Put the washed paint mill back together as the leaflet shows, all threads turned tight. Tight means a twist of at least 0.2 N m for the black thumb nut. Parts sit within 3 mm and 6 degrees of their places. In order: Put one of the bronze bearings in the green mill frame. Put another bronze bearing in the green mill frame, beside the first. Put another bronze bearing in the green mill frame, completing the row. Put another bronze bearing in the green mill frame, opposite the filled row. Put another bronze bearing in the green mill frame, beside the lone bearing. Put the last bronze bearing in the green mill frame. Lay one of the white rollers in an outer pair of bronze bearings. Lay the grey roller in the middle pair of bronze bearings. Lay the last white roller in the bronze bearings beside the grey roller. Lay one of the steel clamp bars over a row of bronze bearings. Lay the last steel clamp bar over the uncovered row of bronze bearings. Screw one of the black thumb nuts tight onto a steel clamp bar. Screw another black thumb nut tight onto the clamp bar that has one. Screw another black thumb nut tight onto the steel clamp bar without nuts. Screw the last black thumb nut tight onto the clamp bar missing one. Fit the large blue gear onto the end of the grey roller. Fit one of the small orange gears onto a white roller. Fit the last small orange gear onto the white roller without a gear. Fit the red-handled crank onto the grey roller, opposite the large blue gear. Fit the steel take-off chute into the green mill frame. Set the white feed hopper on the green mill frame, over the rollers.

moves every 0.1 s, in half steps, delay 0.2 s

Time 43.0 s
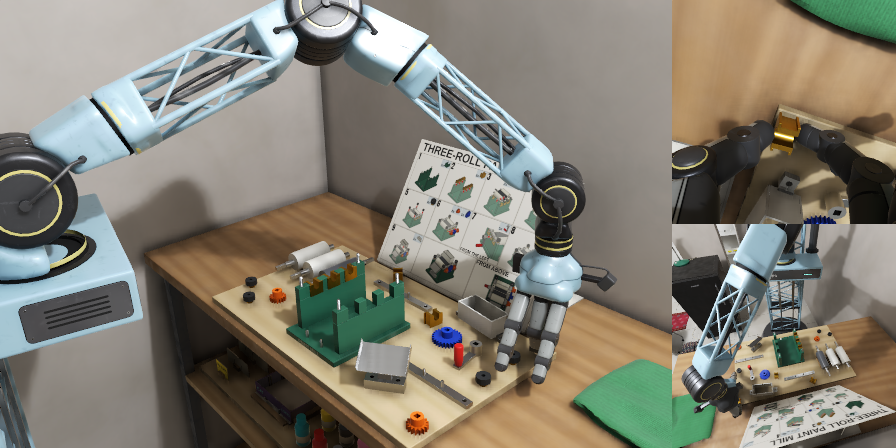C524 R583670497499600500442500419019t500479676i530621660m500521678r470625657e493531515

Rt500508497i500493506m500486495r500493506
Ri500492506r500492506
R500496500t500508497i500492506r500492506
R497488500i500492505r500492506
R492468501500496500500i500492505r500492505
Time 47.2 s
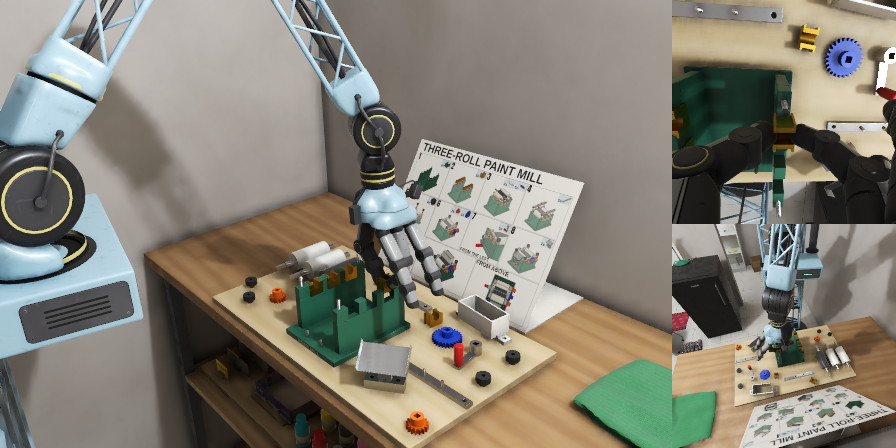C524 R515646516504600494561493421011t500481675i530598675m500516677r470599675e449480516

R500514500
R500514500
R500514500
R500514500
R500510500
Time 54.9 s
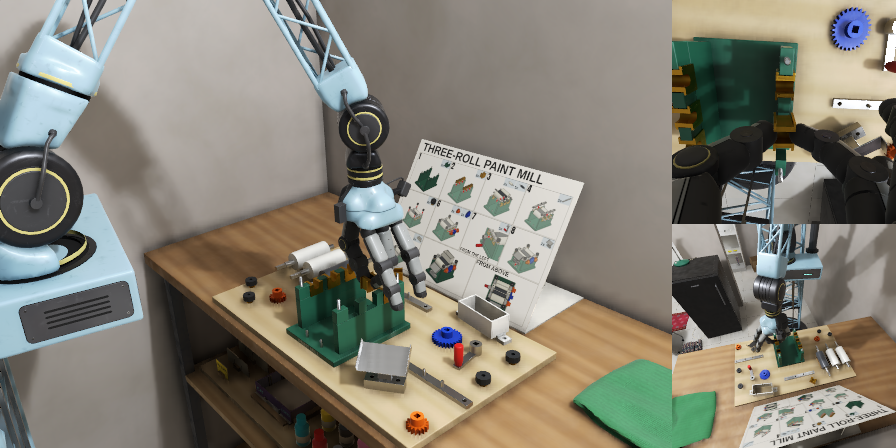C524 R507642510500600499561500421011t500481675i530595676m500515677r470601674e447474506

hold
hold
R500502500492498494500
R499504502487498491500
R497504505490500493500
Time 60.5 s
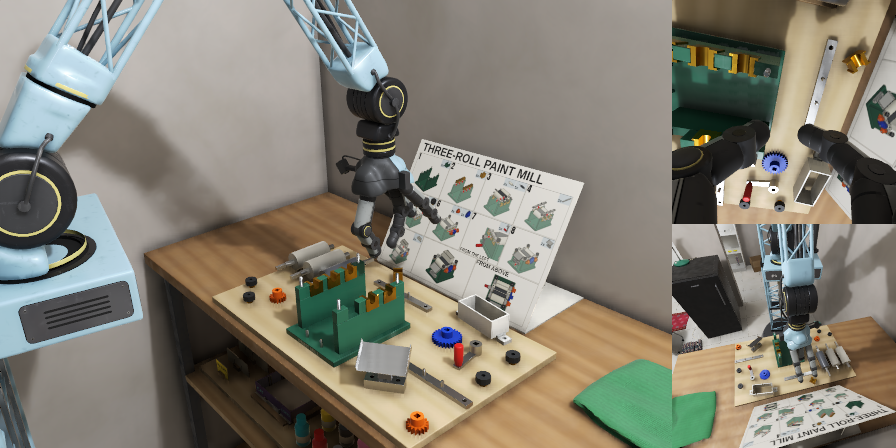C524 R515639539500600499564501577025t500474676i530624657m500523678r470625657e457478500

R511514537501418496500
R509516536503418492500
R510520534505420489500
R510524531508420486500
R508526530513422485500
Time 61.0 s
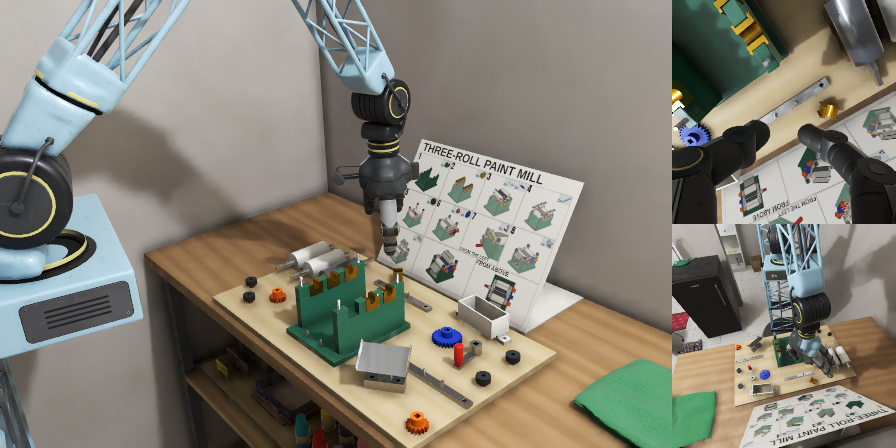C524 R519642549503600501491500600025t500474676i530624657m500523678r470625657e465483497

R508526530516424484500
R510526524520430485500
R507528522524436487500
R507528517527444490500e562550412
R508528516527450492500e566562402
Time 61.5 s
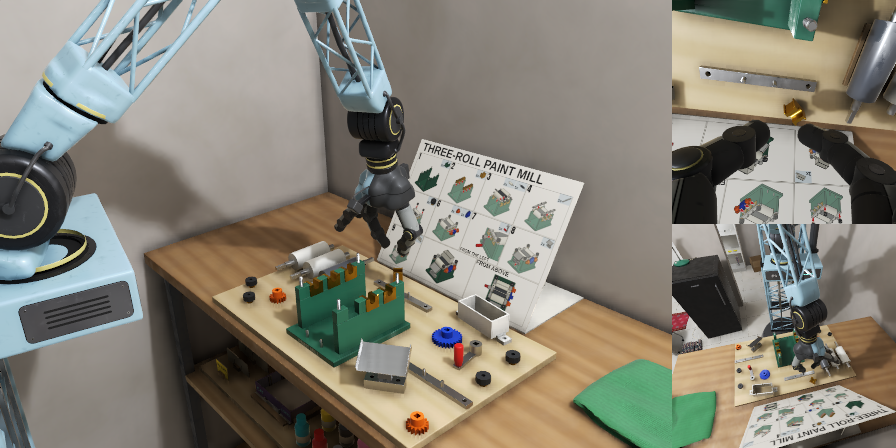C524 R521650558510597520423495563025t500474676i530624657m500523678r470625657e478491483

R508528516529452494500e572580391
R510528514530456496500e569594385
R510528510527464500500e563606386
R507526507524468500500e554610392
R505524506520476502500
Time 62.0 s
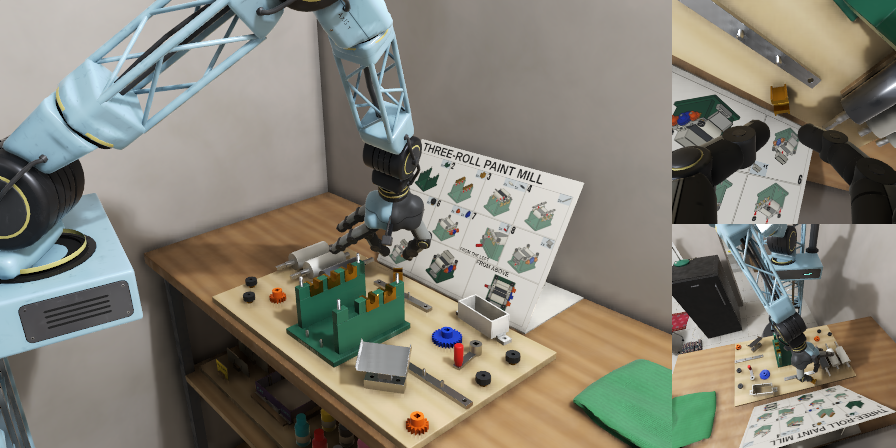C524 R523657564501589546402490520025t500474676i530624657m500523678r470625657e495513457

R504522505515484503500
R502518504509492501500
R499512502
hold
hold
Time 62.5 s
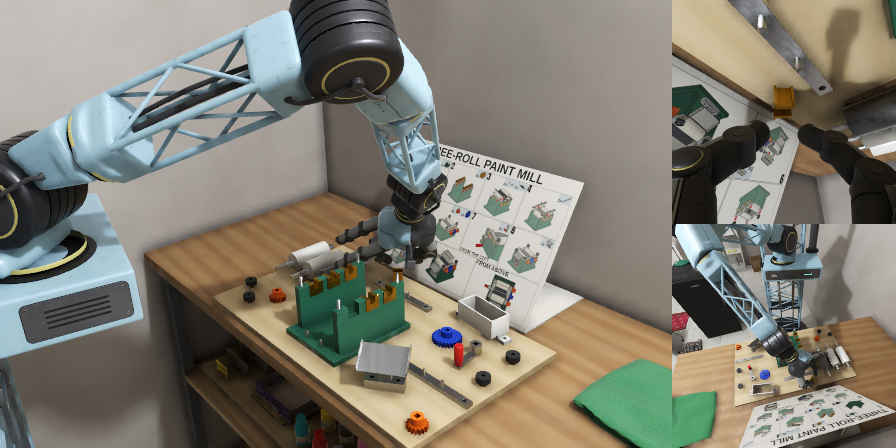C524 R524662565491582556401488501025t500474676i530624657m500523678r470625657e502530444

hold
hold
R499506502
R498514503
R498522503
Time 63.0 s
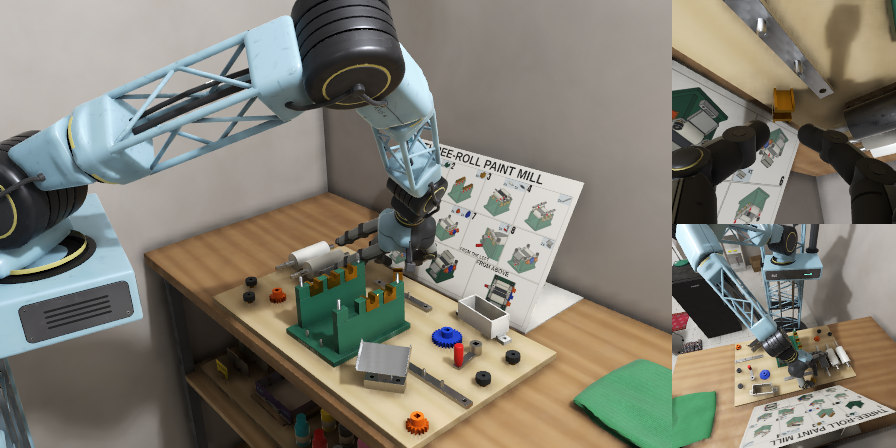C524 R524663565491582556401488502025t500474676i530624657m500523678r470625657e502530443

R499524502
R500522500
R499516502
R499512502
hold
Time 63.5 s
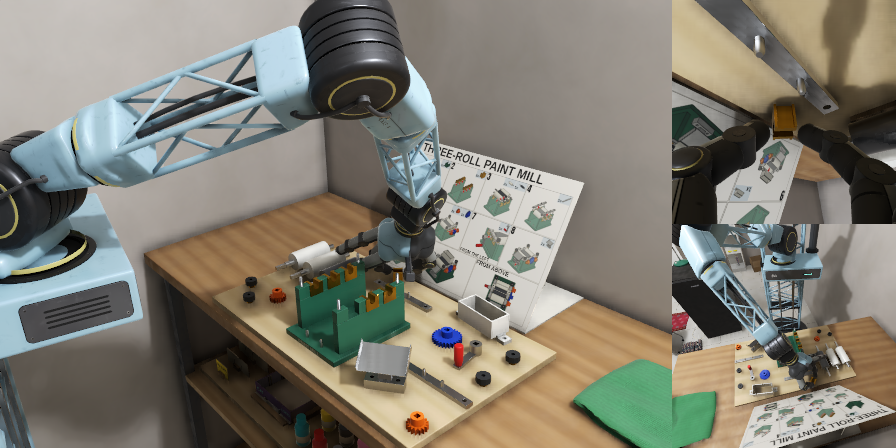C524 R524669566491582556401488502025t500474676i530624657m500523678r470625657e504534445

R500502500
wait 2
Rt500504500m500497500
Rt500505500m500495500
Rt500505500
Rt500505500m500495500
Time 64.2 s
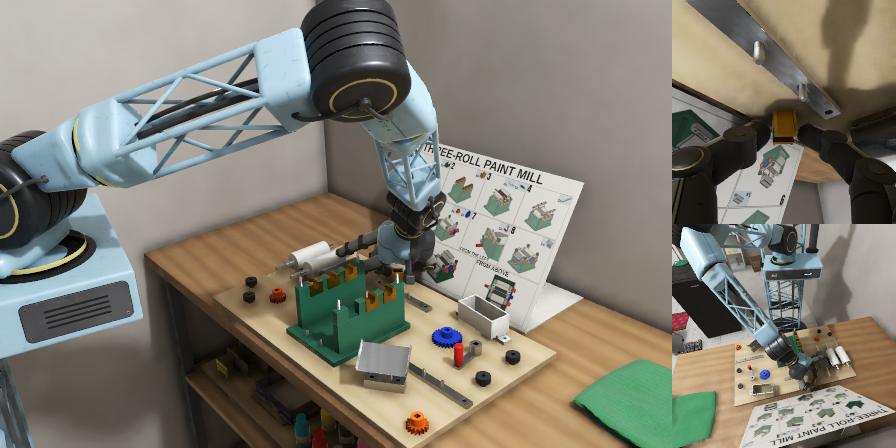C524 R524670566491582556401488502023t500476676i530624657m500522678r470625657e504535445

Rt500505500m500495500
Rt500501500m500495500
Rt500503499m500497499r500499501
Rt500507497i500495504m500492496r500495504
Rt500511496i500493506m500487494r500493506
Rt500508497i500492506m500491496r500492506
Rt500504498i500492506m500496498r500492506
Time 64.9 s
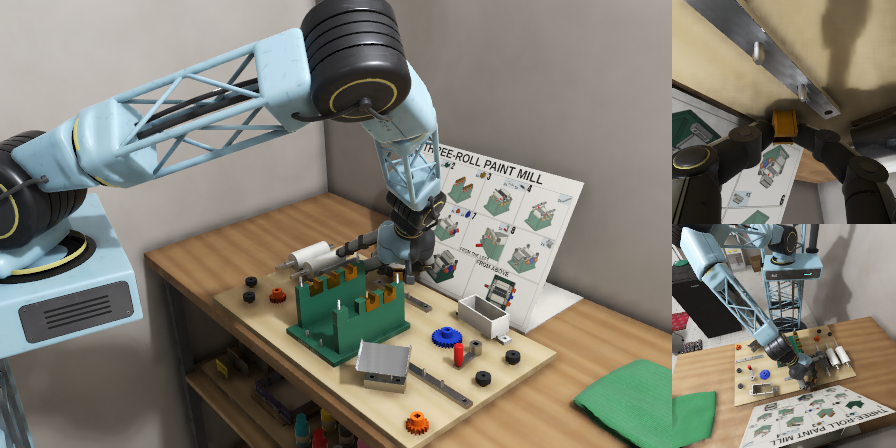C524 R524670566491582556401488502013t500480676i530622659m500516678r470622659e504535445

Ri500492506r500492506
R500496500i500492505m500495498r500492505
R500488500i500492505r500492505
R498474496496506499500i500492505r500492505e488466506
R494460491488518499500e473420535
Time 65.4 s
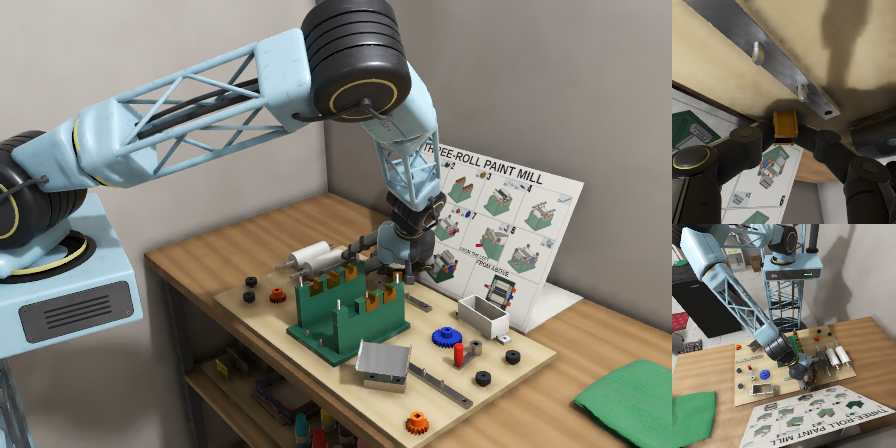C524 R524670566491582556401488502012t500481675i530611667m500517677r470611667e504535445

R491454489484526498500t500504499i500496502m500493498r500496503e459390562
R489462488481532499500t500505498i500495502m500492497r500495503e450384585
R490472486480536501500t500506498i500494503m500490497r500495502e443392602
R490474486479536502500t500507498i500495503m500489496r500496502e437402607
R490472486479538502500t500508497i500496502m500488495r500496502e433412605
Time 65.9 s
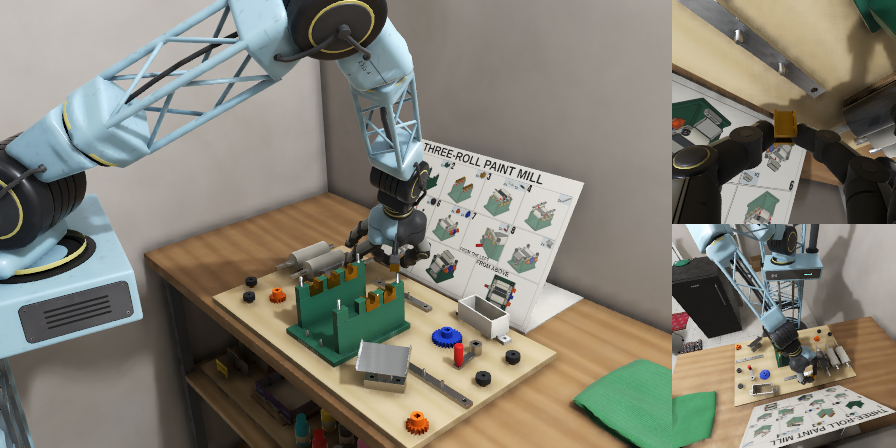C524 R522660563503588547403490524012t500481675i530600673m500516677r470601674e493509462

R491470481478544507500t500509497m500487495r500496502e434424598
R489470480477550508500i500498501e437438585
R489472478476556510500e439450577
R488470472475568514500e442458572
R487468469477576518500e451468556
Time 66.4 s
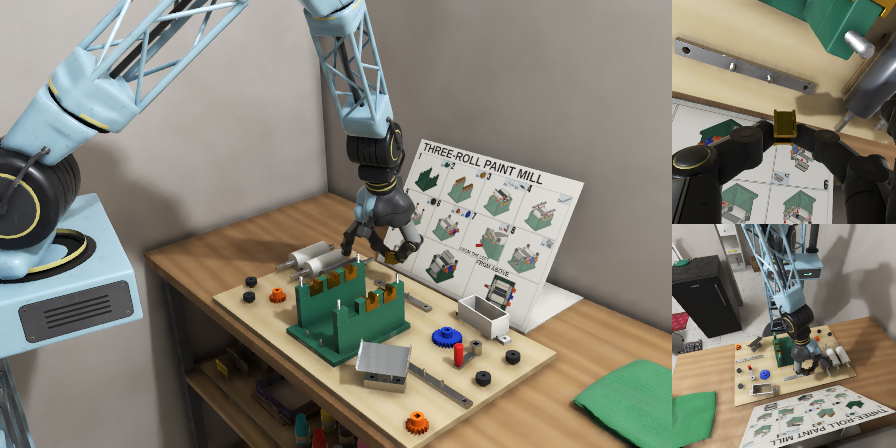C524 R520654558512595528419493558011t500481675i530596676m500516677r470596676e480493481

R486470468482580519500e462476540
R485476465486580520500e473484525
R487478464490582517500e478486514
R484482460495582514500
R486484458498582510500
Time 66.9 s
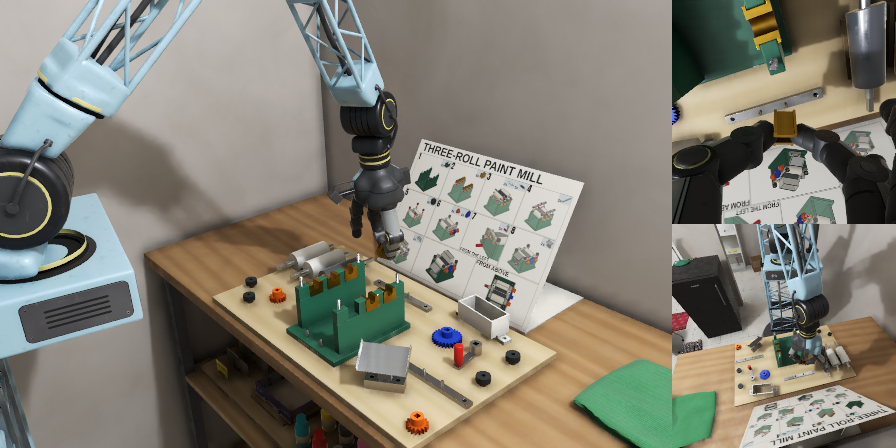C524 R517646549507600504477498597011t500482675i530595676m500516677r470595676e468484493

R483488458500582507500
R483492458500582503500
R483492458498582499500
R481494457495582497500
R482496460490580493500
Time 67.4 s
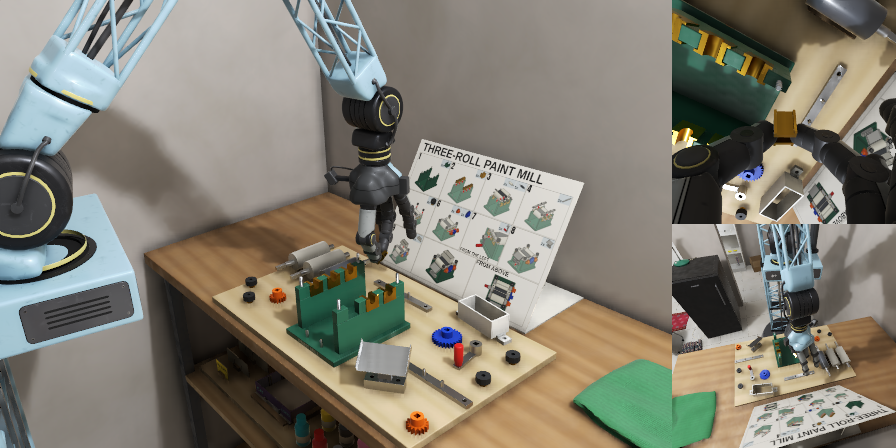C524 R512642538500600500553500585011t500482675i530595676m500516677r470595676e460479495

R483498461487578494500
R483498461485578494500
R484498460479576495500
R483500461474574499500
R483500458470574504500
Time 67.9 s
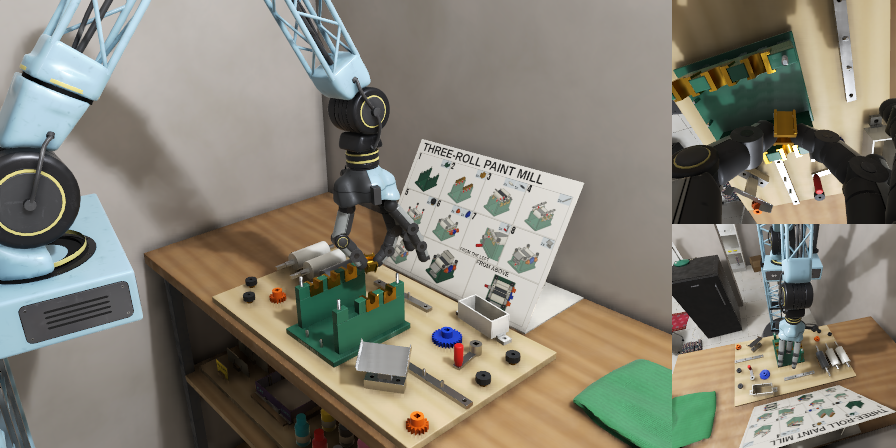C524 R508641527502600490597500524011t500482675i530595676m500516677r470595676e449475506

R485500455468576507500
R485502452466574513500
R485504452468570517500
R488506455473560518500
R490508461480546518500
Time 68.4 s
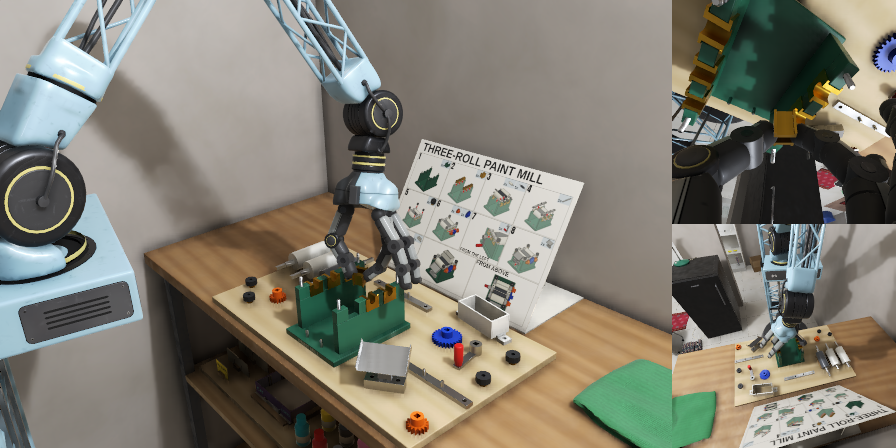C524 R503641514483593468589500454011t500482675i530595676m500516677r470595676e448483522

R492508473487532515500
R495510479492520511500
R496508485495510507500
R497506490498506503500
R500504497499502502500
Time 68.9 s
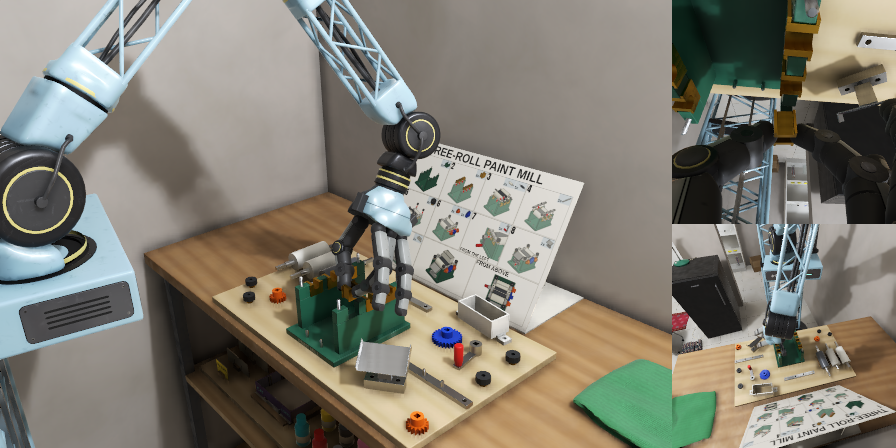C524 R499643505457583465563500422011t500482675i530595676m500516677r470595676e459494525

hold
hold
hold
R497500500495496497500
R497500500490494493500
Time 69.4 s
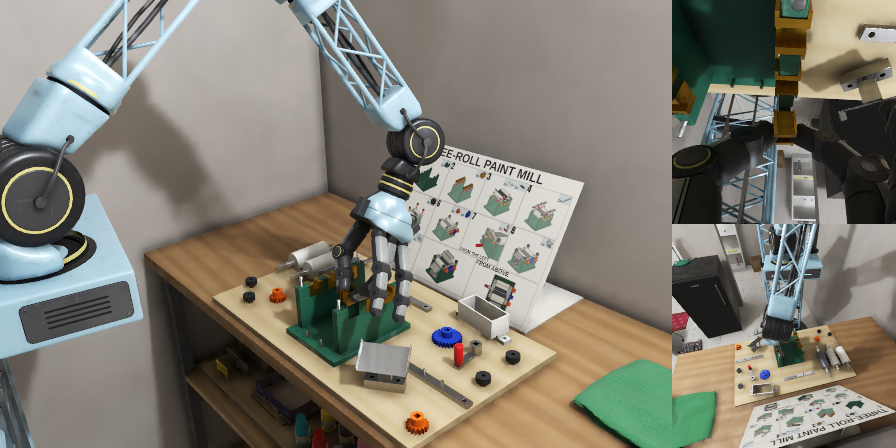C524 R499644504455583465561500421011t500482675i530595676m500516677r470595676e460494526

R498502503
R499504502497498498500
R501504498
R500502500
R500504500
